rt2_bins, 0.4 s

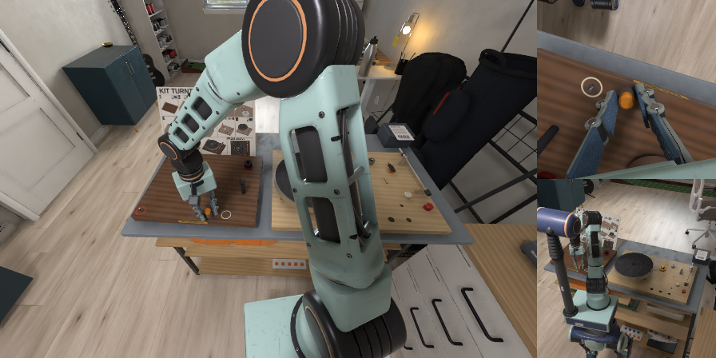R 387 271 77, 0 0 -100, -38 93 0, 30. Base. Camera -2 124 641, 66 -9 -74, -14 -99 0

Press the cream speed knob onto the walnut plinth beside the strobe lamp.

0 128 128 144 128 128 128 200 128 128 128
